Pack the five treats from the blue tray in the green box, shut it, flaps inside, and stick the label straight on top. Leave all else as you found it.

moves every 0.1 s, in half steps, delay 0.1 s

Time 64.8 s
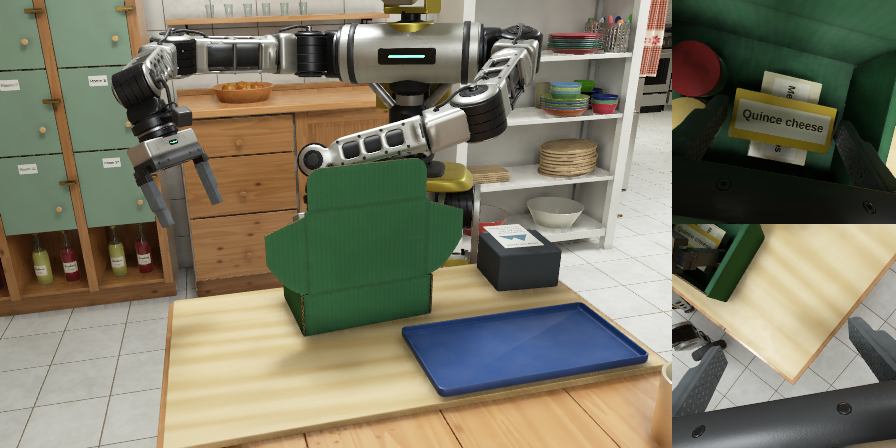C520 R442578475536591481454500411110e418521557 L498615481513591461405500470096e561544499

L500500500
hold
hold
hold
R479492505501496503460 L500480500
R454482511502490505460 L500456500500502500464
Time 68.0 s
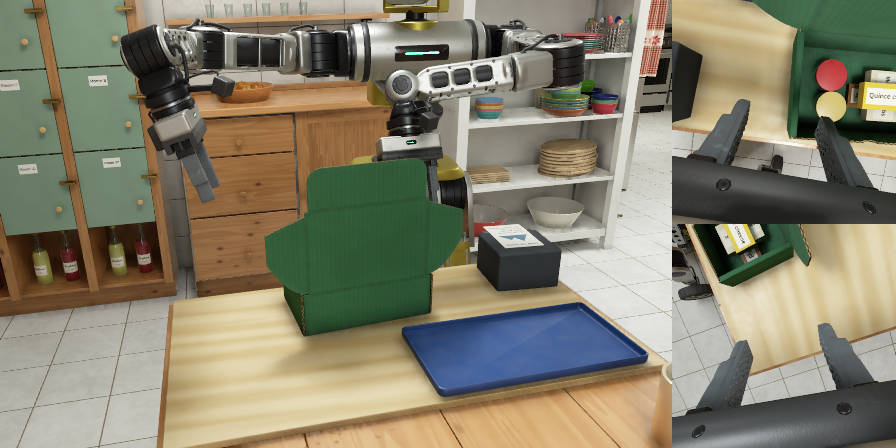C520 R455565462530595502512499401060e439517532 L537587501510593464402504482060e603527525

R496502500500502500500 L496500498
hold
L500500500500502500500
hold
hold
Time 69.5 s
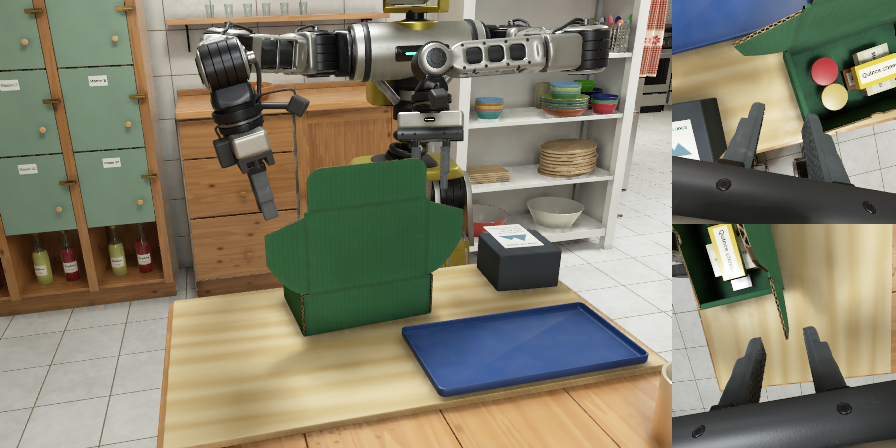C520 R475571453520598506530500405035e453518521 L541574493495595469405505530035e614520526

L513480479505538498500
L513486479505536498500
L511492479504538497500
L512498477503538499500
L513500478504538500500
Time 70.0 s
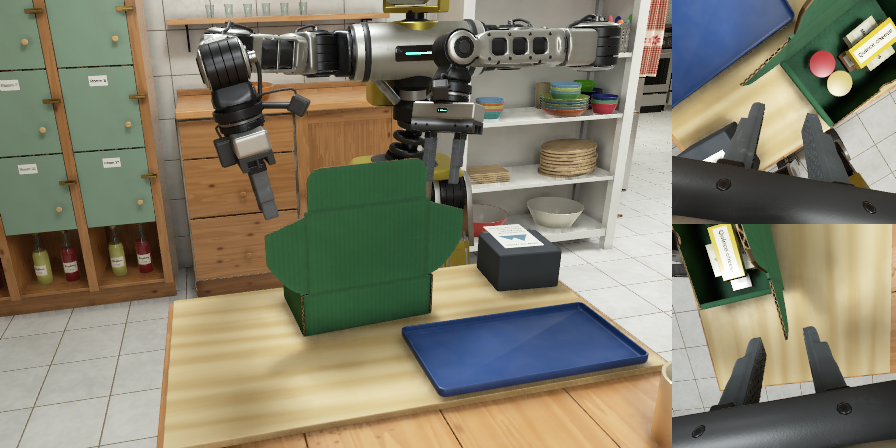C520 R475570453520598506530500405035e453518521 L544571487487596476422505562035e619520527

L513500479505538498500
L511500479505538498500
L511500479504536500500
L513500479503536499500
L513500479504538497500
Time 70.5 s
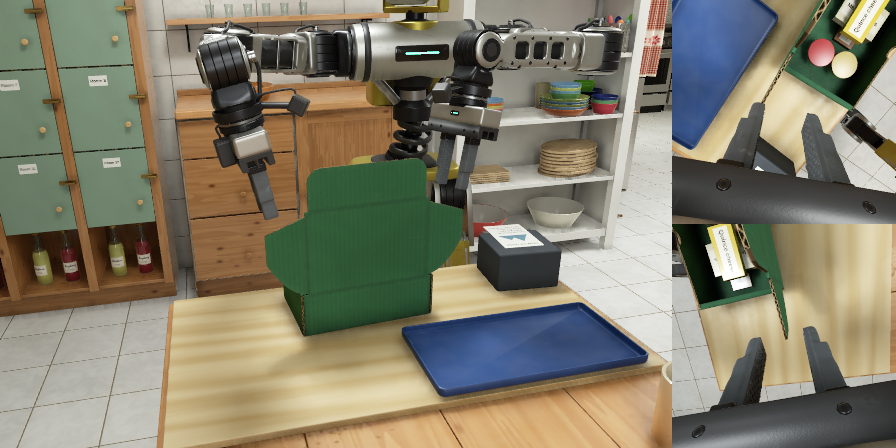C520 R475570453520598506530500405035e453518521 L548570481481597486448502585035e619522527

L510500480504538497500
L509500482503530499500
L509500487503522499500
hold
hold
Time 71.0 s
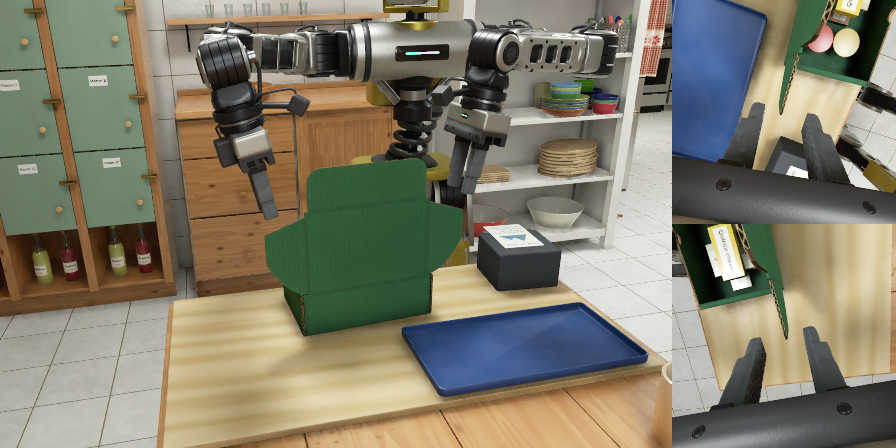C520 R475570453520598506530500405035e453518521 L550571477480598494470500595035e616523527

L500500500500500500500
hold
hold
R504518502 L496516498
R507536504 L492534498
R507548504 L490548497
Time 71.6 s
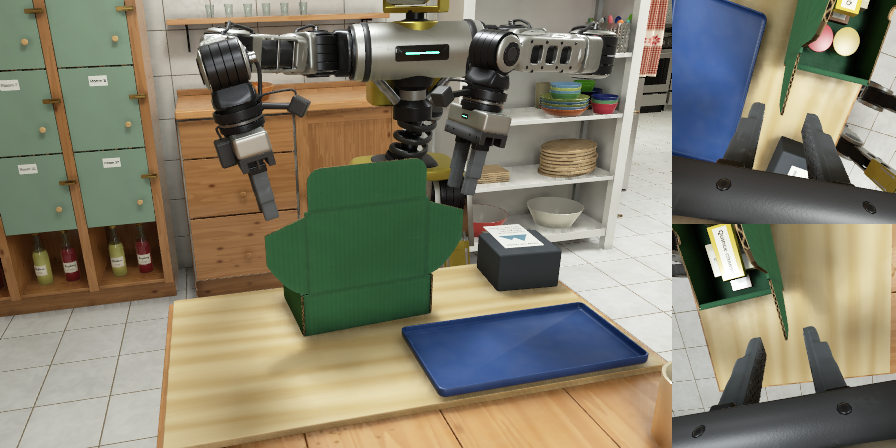C520 R476573454520598506530500405035e452520521 L549573477480598494470500595035e616525526

R509550504 L490552497
R510548503 L490548497
R508540502 L490540497
R504522502 L494524499
R502508501 L500508500
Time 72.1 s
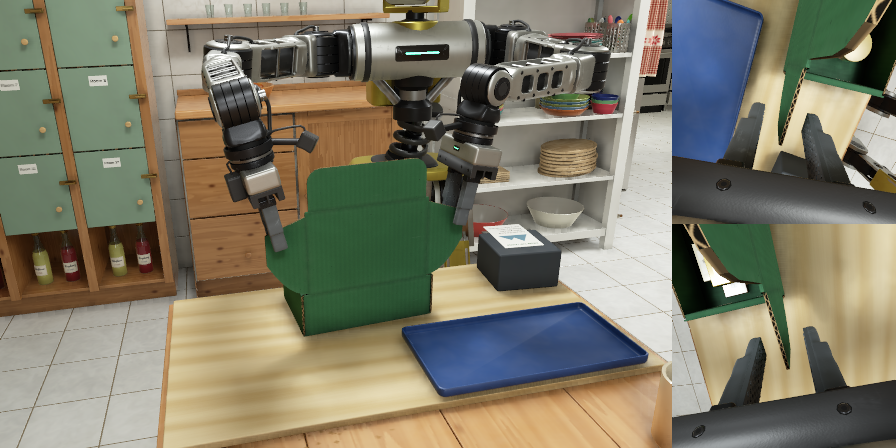C520 R478585455520598506530500405035e452524521 L547585476480598494470500595035e613530526

hold
R500500500500500500465 L500500500500500500465
L500500500
hold
hold
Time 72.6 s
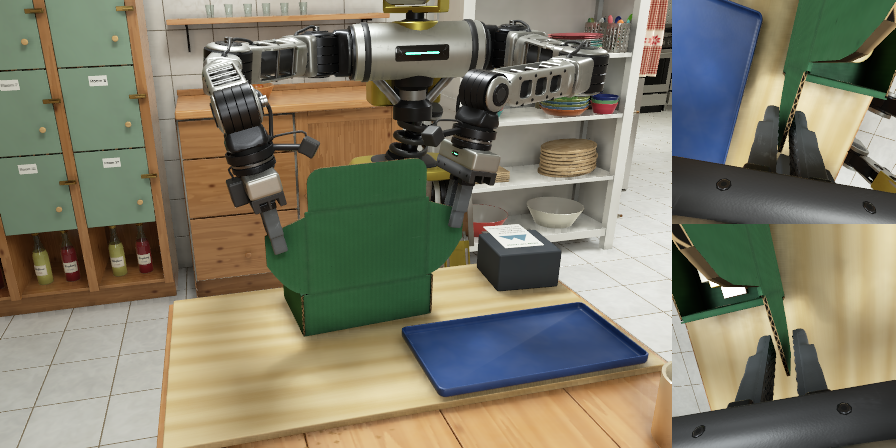C520 R478585455520598506530500405003e452524521 L547585476480598494470500595002e613530526

hold
hold
R500498504500508500500 L499500502500492500500
R498498508498518499500 L496500507498482499500
R499500511498528499500 L495500511498472499500
R498500513498534499500 L494500513498466499500
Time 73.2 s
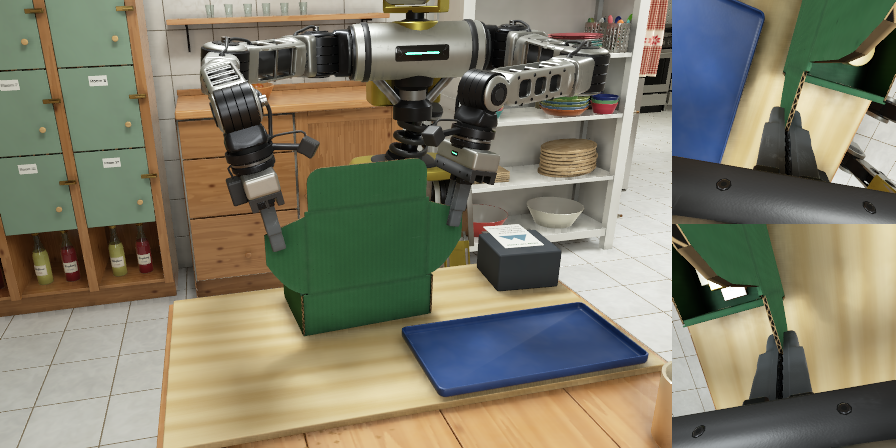C520 R478585456521598504521499402002e448524524 L546585477481598491461501592002e614530526

R498500517496538498500 L491500513497462501500
R500500518496538498500e462490530 L490500515496462500500
R500500518497538496500e468486529 L488500514496462500500
R501500516497538496500e471490526 L489500513496460500500
R503502517497538496500e470502530 L487502513496460500500
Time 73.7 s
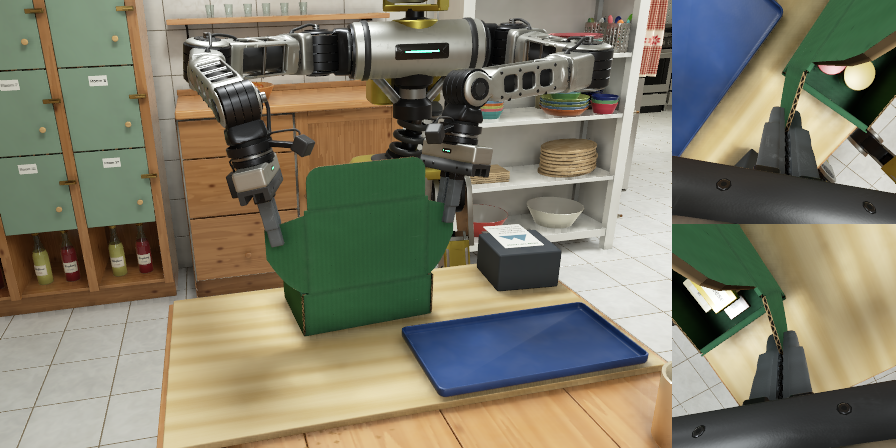C520 R477586460522597493486496401002e439522531 L544586481486597482432504573002e615529526

R503500517496538496500e474498525 L487502513495462502500
R504502518496540496500e477494524 L487502513495462502500
R504502518496540496500e476502526 L486502511495462502500
R503502517496538494500e479500523 L486502511495462502500
R505502516495536493500e483496521 L486504511493462501500
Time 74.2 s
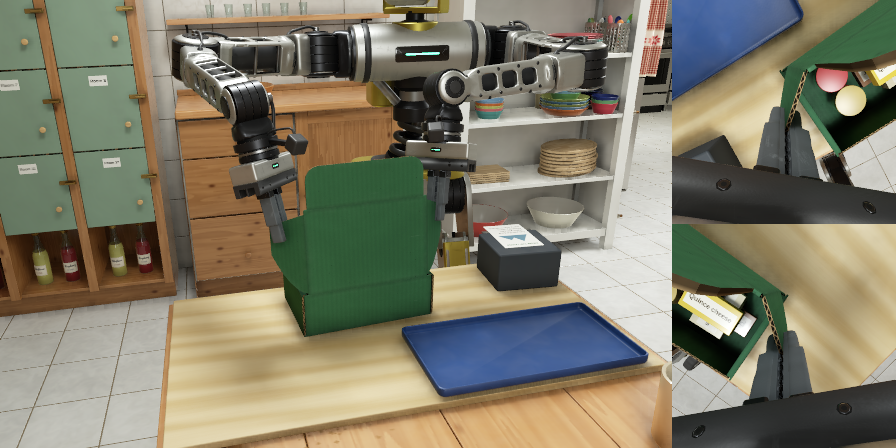C520 R478586465521596481452493413002e432522538 L541586484494596473410507544002e611528526

R505504516495538493500e483502521 L486504511492462503500
R505504516495538493500 L485504508492462503500
R505504516493538492500 L485504508490462502500
R508506515492538489500 L485506508489464504500
R508506515492536489500 L485506508489464504500
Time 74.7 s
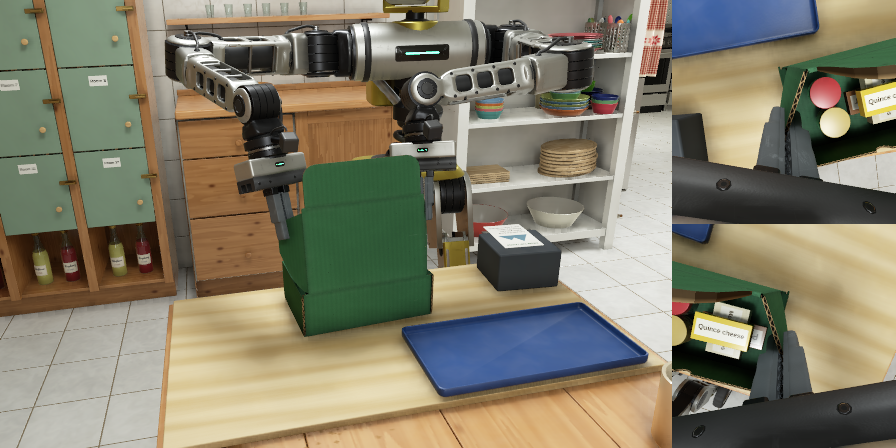C520 R480587469519593468424493435002e428522544 L537587487503593463401507510002e604529525

R508506515492536489500 L485508508487464503500
R508508515491536487500 L485508508487464504500
R506510514489534486500 L485510508484466505500
R505514516486532484500 L487514509479468503500
R503516517479528483500 L487516512475472501500
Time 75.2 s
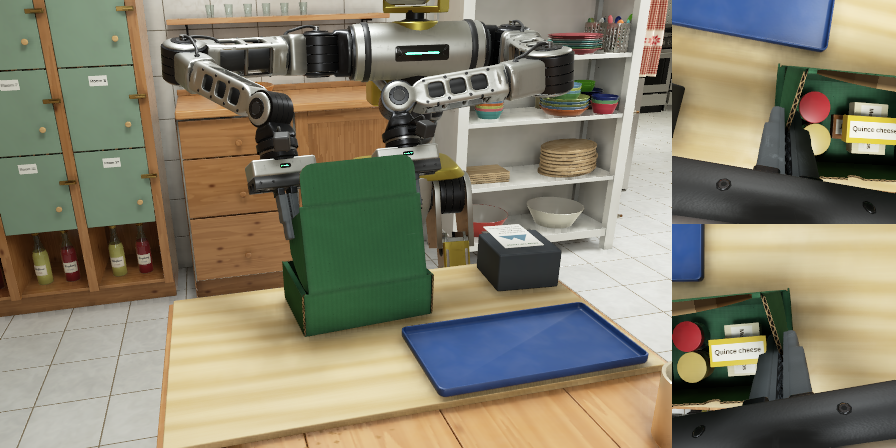C520 R483589473516587454407498463002e424525550 L532589489513587452403502477002e595531525

R497520519474518485500 L490520515470482496500
R494524517470510485500 L491524518468490493500
R493522514474504489500 L494522517472496493500
R494516513481502493500 L498516513480498495500
R496508507491502496500 L499508506488500496500
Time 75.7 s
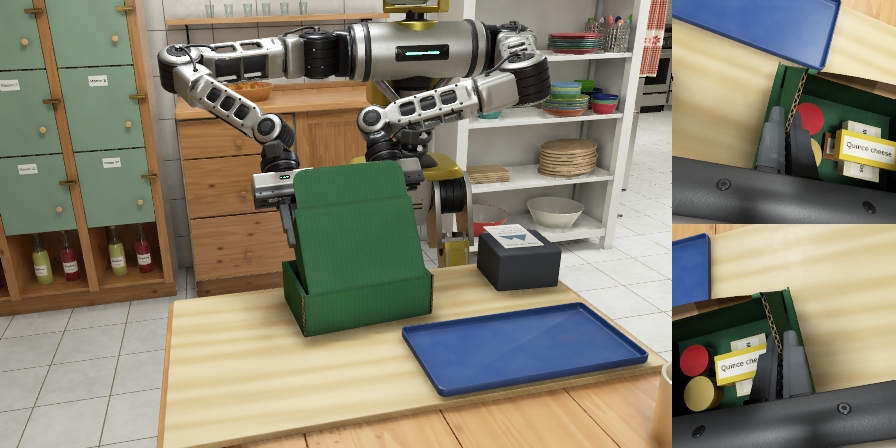C520 R482594478521570432404502473002e420529559 L530594493522570433406497466002e586535527

L501504503
hold
L502502501500498500500
hold
L502502501500498500520
hold
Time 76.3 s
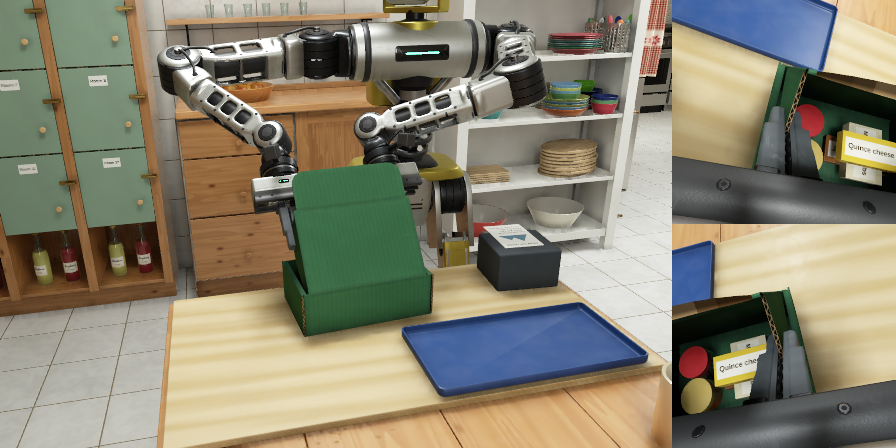C520 R482595478521568430404503473002e420529560 L530595493523568431406497466002e586535527

L500500500
hold
L498496504
L494484517
L491468531499500502500
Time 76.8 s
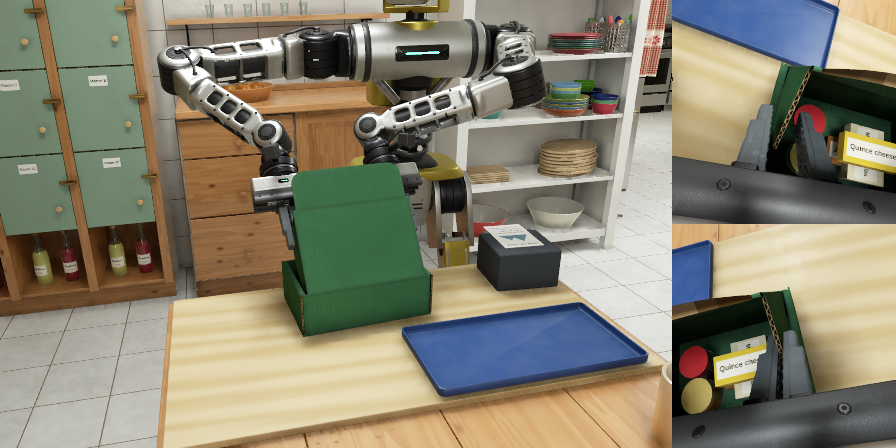C520 R482595478521569430403503474002e420529560 L530595494523568431406497465022e586535527

L497462541504500511500
L512468544507500521500
L526480533510498530500
L532492521513498533508
L530498515513498536500
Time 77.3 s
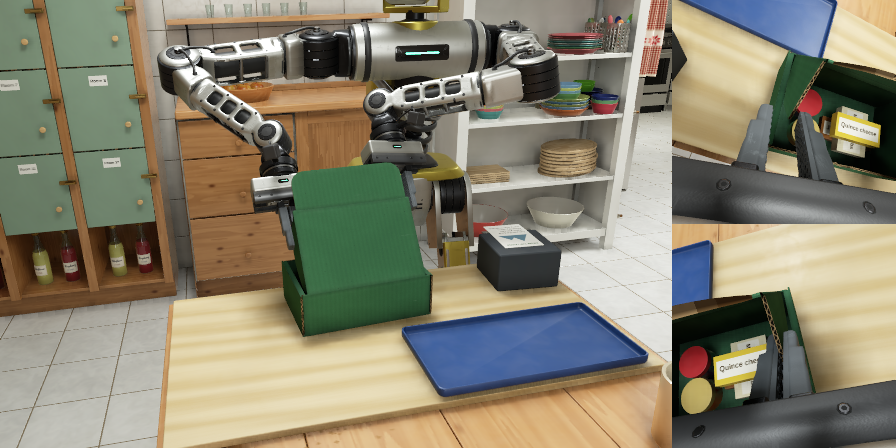C520 R482595478521569430403503474002e420529560 L532587504511575435408483465025e599533525

L525498513513498538500e581508507
L515498505512498535500
L504496500512500535500
L497494496513500536500
L496492496513498536500
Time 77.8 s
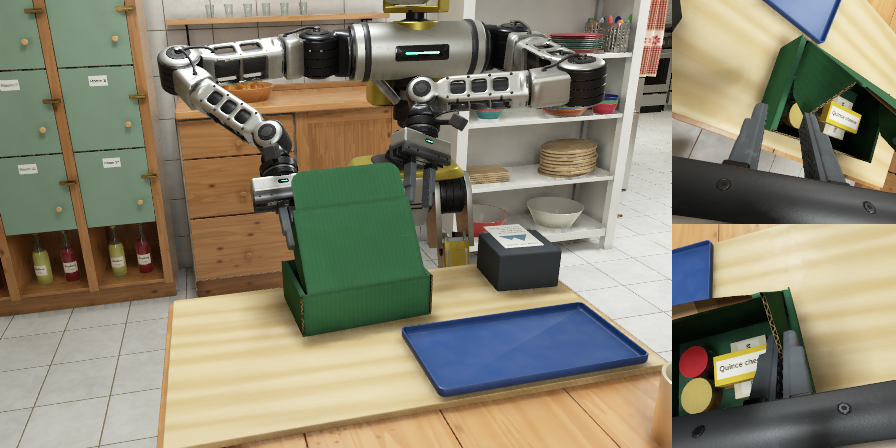C520 R482595478521569430403503474002e420529560 L537586506485582445419458460030e619537528

L496492496512498535500
L496492496511498537500
L496492496511498537500
L496492496512498535500
L496490496513500536500e544520529
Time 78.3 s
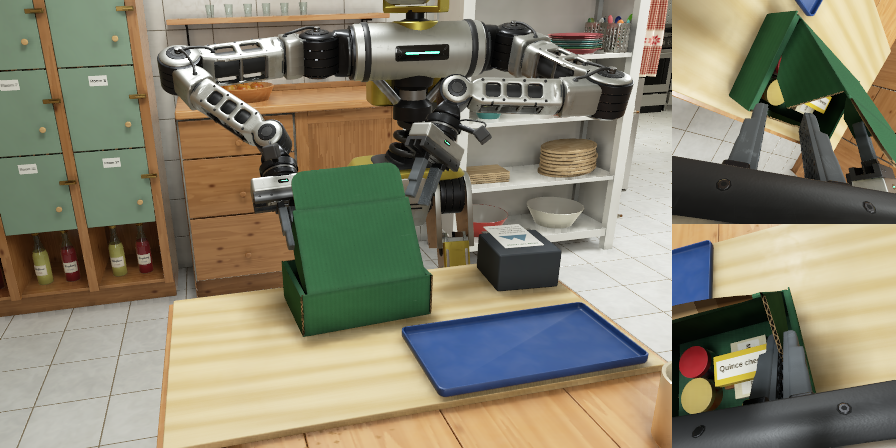C520 R482595478521569430403503474002e420529560 L536584504458578454437438452030e632545535

L496490496513500538500e541518530
L496490496511498537500
L496488496512498535500
L497488496512500535500
L498488495511500537500
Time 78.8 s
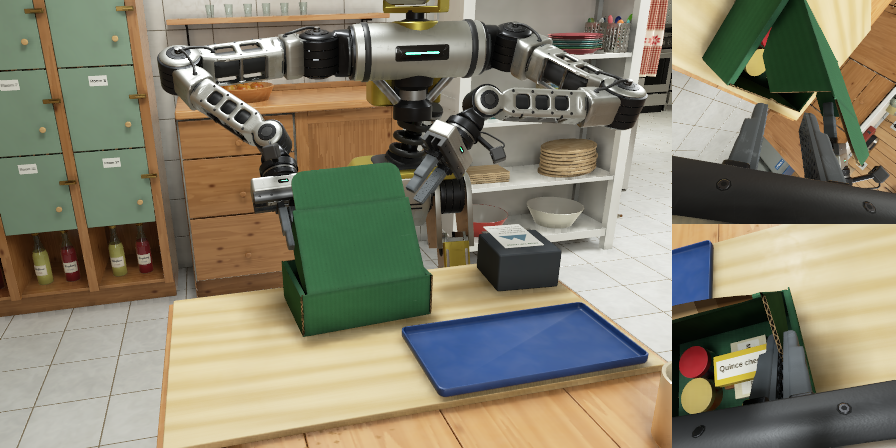C520 R482595478521569430403503474002e420529560 L534581503434565462461427444030e641551543

L498488495513498538500
L496486494513498538500e520514523
L498486495512498535500
L498488495512498535500
L498486495511500537500
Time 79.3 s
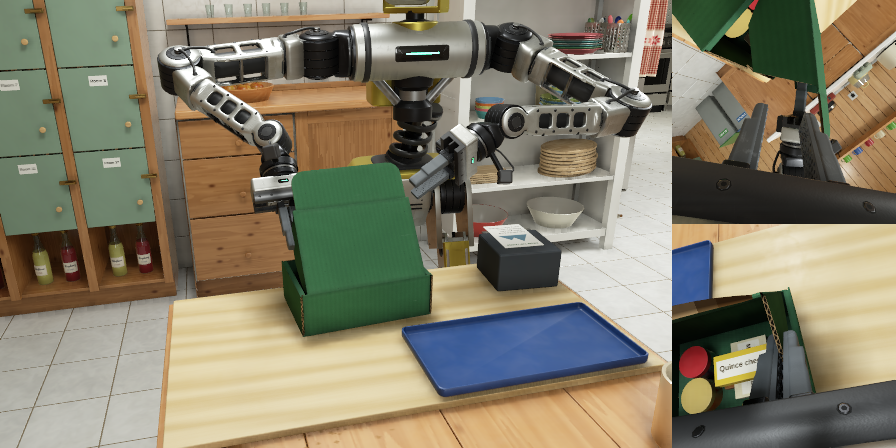C520 R482595478521569430403503474002e420529560 L534577502416544467487426434030e647555549

L500486496511500537500
L501486494512498535500
L500486491513498536500
L499486493513498536500
L500486496512498535500
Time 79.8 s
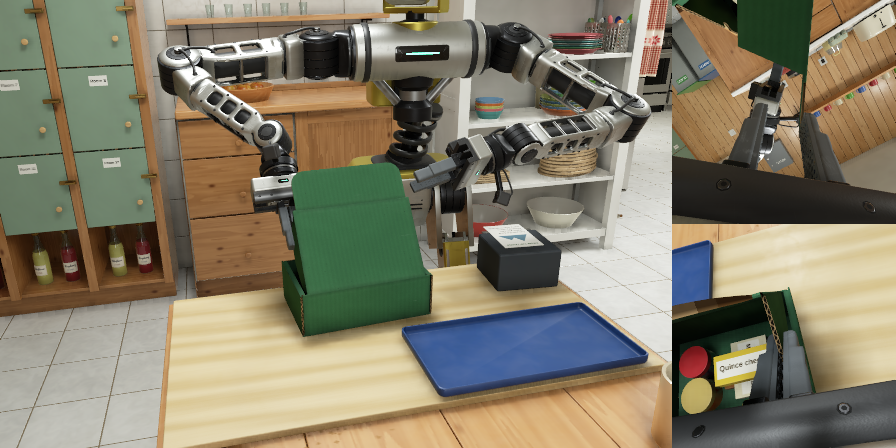C520 R482595478521569430403503474002e420529560 L534573500406517470512434426030e646564556

L502488496508500529500
L502490496505500521500
L501494498503500513500
hold
hold
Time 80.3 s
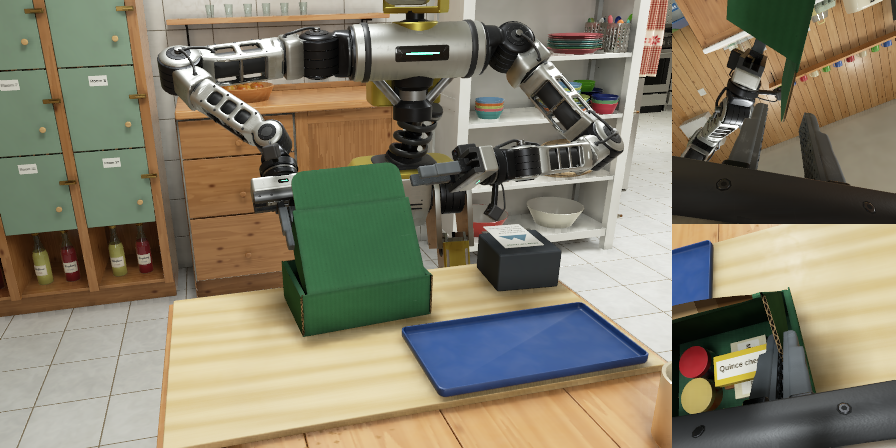C520 R482595478521569430403503474002e420529560 L534571499405500470525443422030e641576563

hold
hold
hold
L497500501
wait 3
L481500493
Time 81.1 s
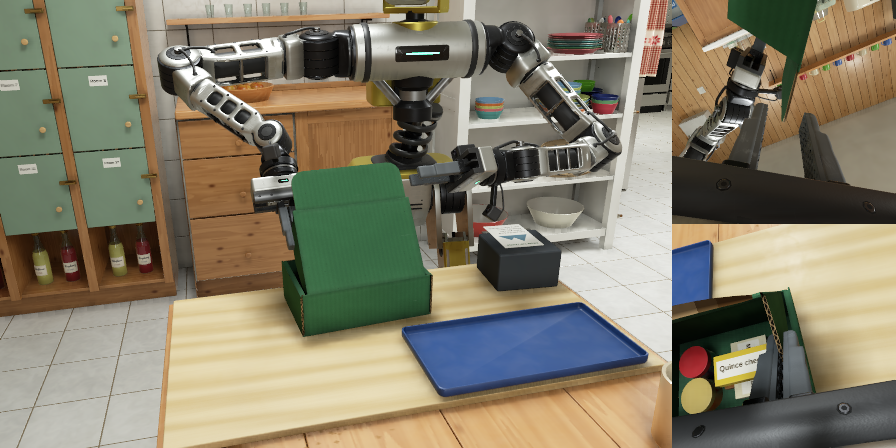C520 R482595478521569430403503474002e420529560 L534571499405500470525443422030e641576563

L462500486
L455500482500502500500
L462502483
L476500490
hold
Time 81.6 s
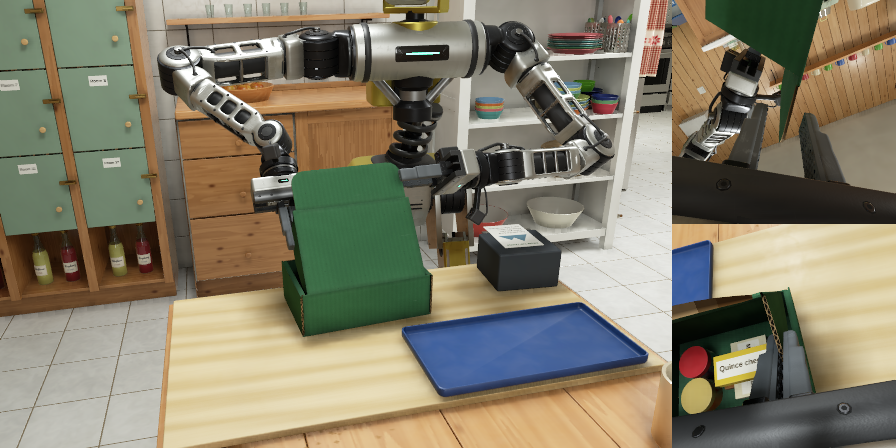C520 R482595478521569430403503474002e420529560 L524571496404500471524443422030e634576556

hold
L500500500500500500470
hold
hold
hold
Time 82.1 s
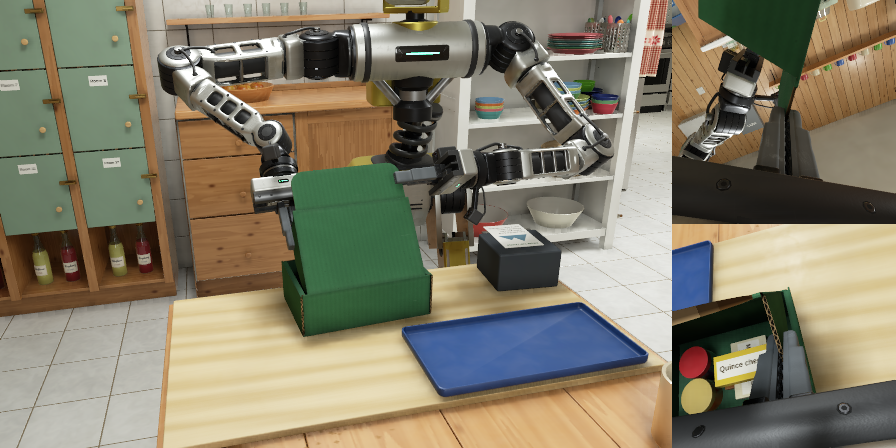C520 R482595478521568430404503474002e420529560 L524571495404500471524442422002e634576556

R500500500500500500500
hold
hold
R500500500500500500520
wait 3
R499498502
R495484515
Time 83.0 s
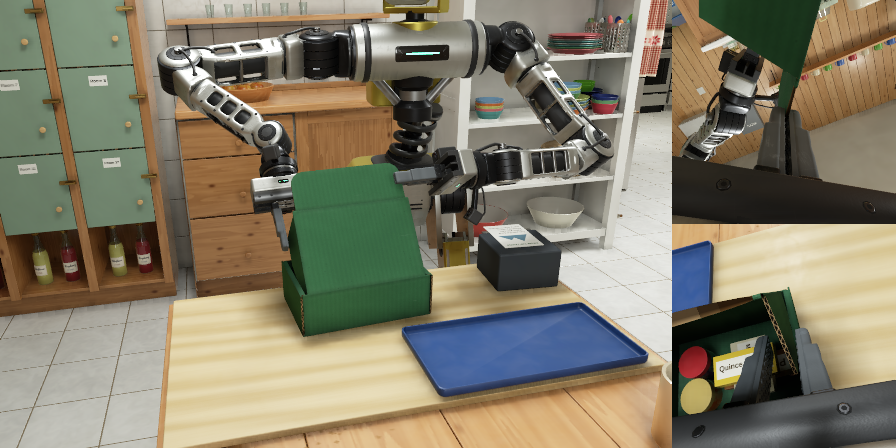C520 R482595478521568430404503474022e420529560 L524571496404500471524442422002e634576556

R487468531
R470456534501494507500
R456454525503484513500
R452464507503474517500
R453474492504470520526
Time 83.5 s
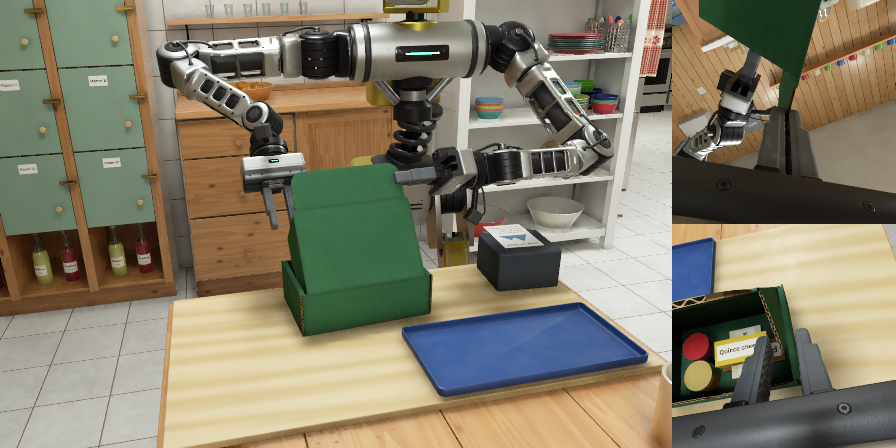C520 R475586485522570432406497466022e416526575 L524571496404500471524442422002e634576556

R465478489503468521500 L499504502493500496500
R479476492503468521500 L499508506483500494500
R490476497503468521500 L497512510473500491500
R500476500504468522500 L496514512468500488500
R504478500504468522500 L496516512464500487500
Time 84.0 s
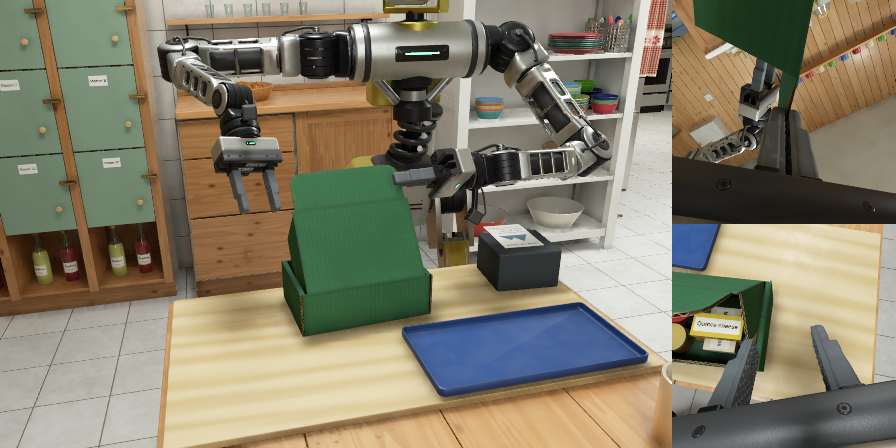C520 R468579483526577442422482440048e416526576 L524572497404500471521431431002e633578558

R505476498503468521500 L496516512462500487500
R503476499503468521500 L496518512462500487500
R503476499503468521500 L497518510462500487500
R503478499503468521500 L498518508462500487500
R504478500503468521500 L499516506460500487500
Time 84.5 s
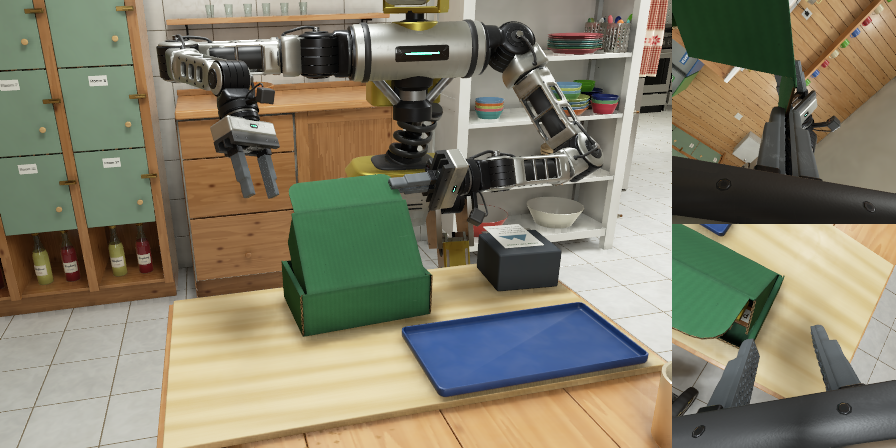C520 R469572483526584452448470420048e417525571 L523576501404500472513410459002e631583563

R512482504503470521500 L499518506460500487500
R523488507503470521500 L499518506462500487500
R542498514503468521500e513492464 L499520506462500487500
R562510520504468522500e517488457 L497518505462498487500
R579522526503470521500 L498518504463498488500
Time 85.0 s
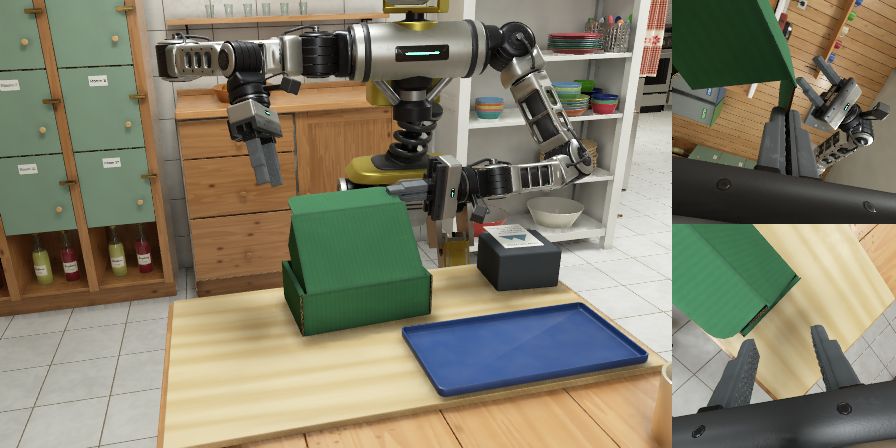C520 R476570486521590462481466408048e420523561 L522581503404500472502400493002e627587569

R590528529503470521500 L499518502462498487500
R595532534503468521500 L499518502462500487500
R596532532503468521500 L499520502464500487500
R590534529504472520500e557492417 L500520500464500487500
R578536523504476515500 L501520498462500487500
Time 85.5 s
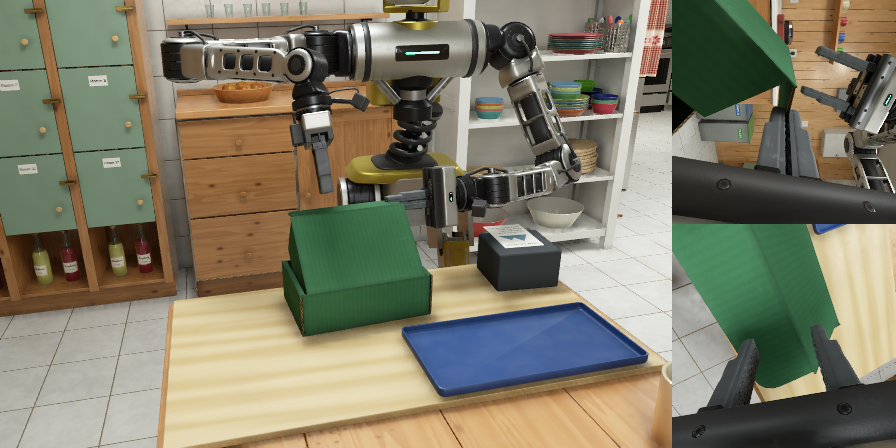C520 R501577494512594469515468407048e431522540 L522585504404500472492404528002e624590573

R553538511502484510500 L501518498462498487500
R530540499502492505500 L501516498463498488500
R513540493 L502516496463498488500
R504538491500498500500 L500516496463500488500
R501522494 L500514496470500489500
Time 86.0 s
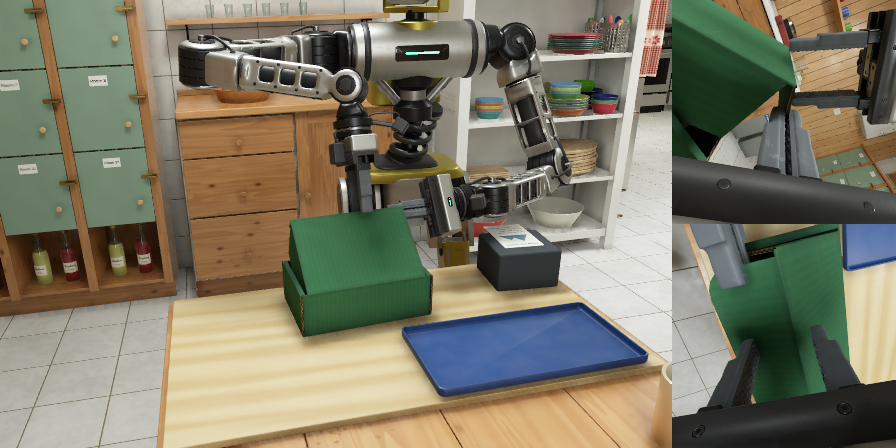C520 R511588495508596472527471408048e439525532 L522590503404500472483421559002e620593576

L501510498479498492500
L500504500488500496500
R500500500
L500500500498500499500
hold
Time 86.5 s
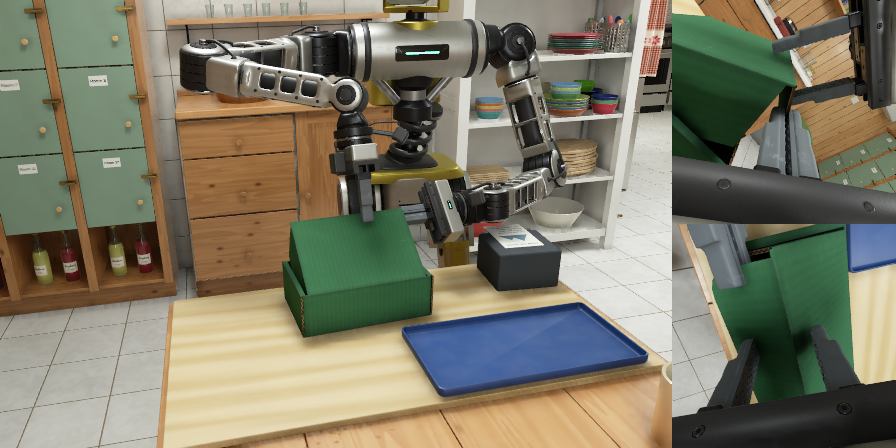C520 R511590494508596472528471409048e439525532 L522592503404500471480430569002e619593576

L500500500498500499514
hold
hold
hold
L502500501
L521500506
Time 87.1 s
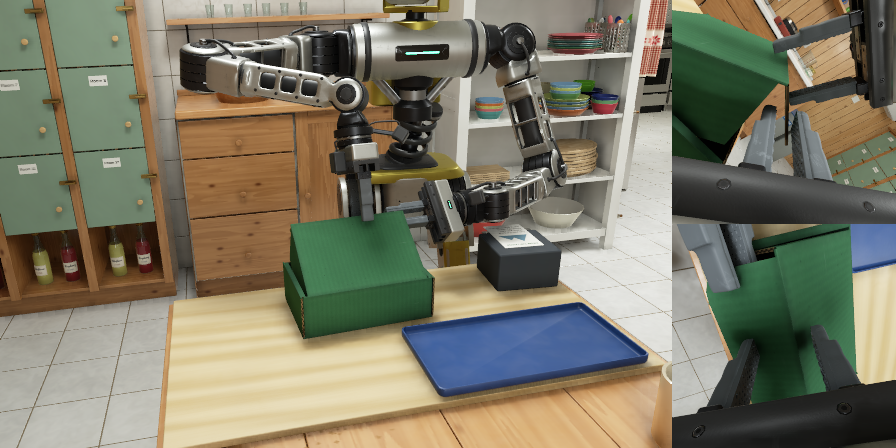C520 R511590494509596472528471408048e439525532 L522592503404500471479431569016e619593576

L542500510503498499500
L553498497508494493500
L550496480516490486500
L538496465523488480500e555462461
L526496457524486479500
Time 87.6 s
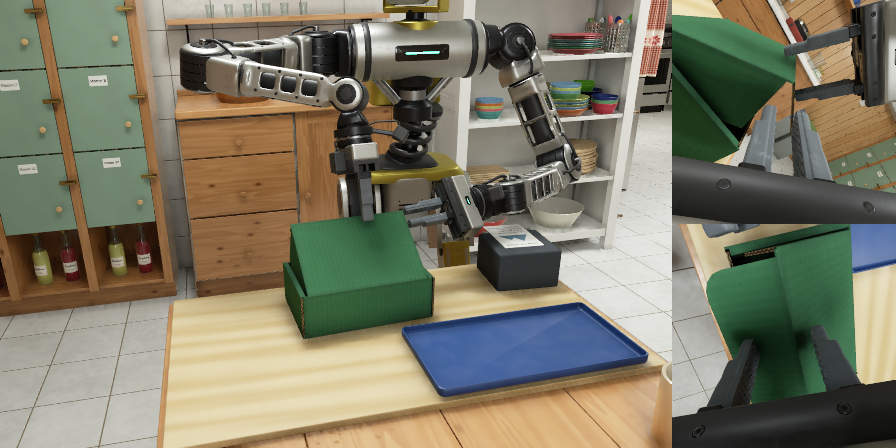C520 R511589494508596472528471408048e439525532 L533591501406510467470427562016e632588574

L522496455525484477500
L521494457525484477500
L522496455526484479500
L522496455526484479500
L522496455525484477500
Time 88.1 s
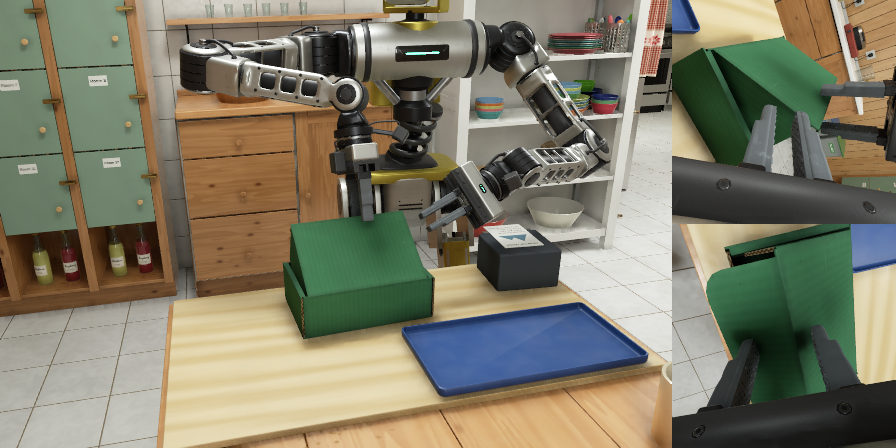C520 R511590494508596472528471408049e439525532 L539590489417537459447424539016e636578561

L520498456525484477484
L513504457525484477500
L504510457527484478500
L494516454527484478500
L487522453524486479500
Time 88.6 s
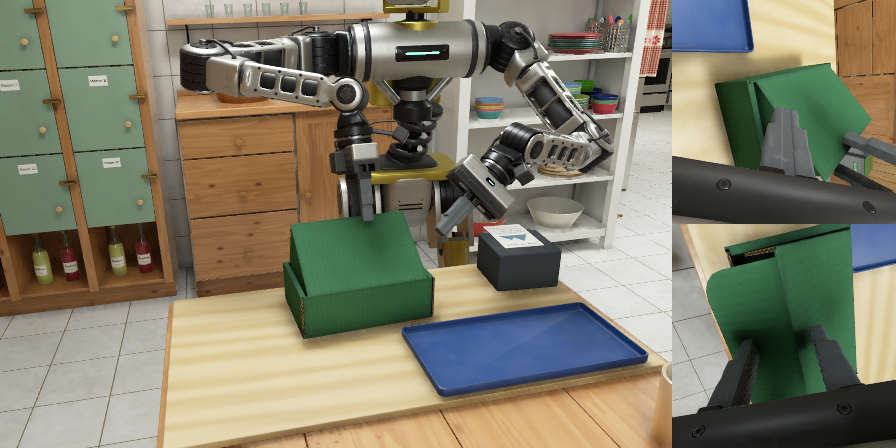C520 R511590494508596472528471408049e439525532 L542591477434564460428432512000e627571547

L485524454522486478500
L482526455523484476500
L472532453524484479500
L464542451521486479500
L453554456513490487500
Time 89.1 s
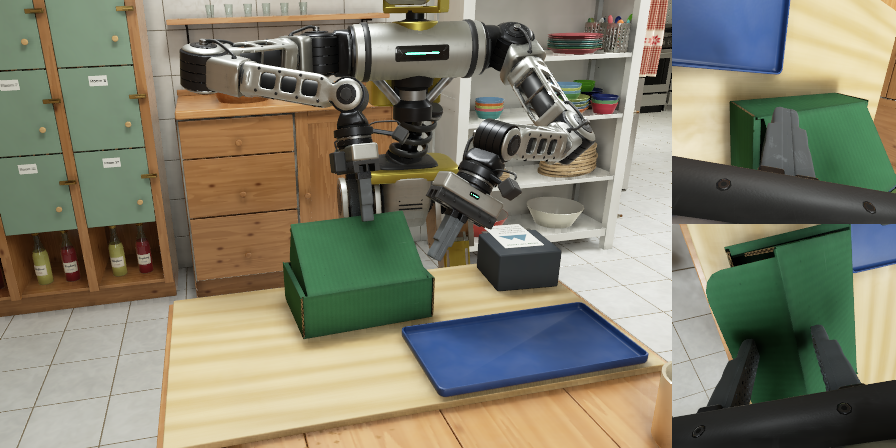C520 R511590494508596472528471408049e439525532 L536599465454583469415449487000e606561534

L444562461505496494500
L445560472
L452548485
L467530504
L480514517500498500500
